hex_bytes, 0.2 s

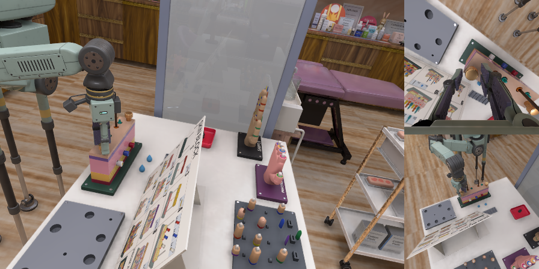R -211 461 618, 0 100 0, -43 0 90, 38. Camera 622, 8 53 84, 99 -14 0

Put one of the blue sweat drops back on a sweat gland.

7FC8047ED800800800AE5
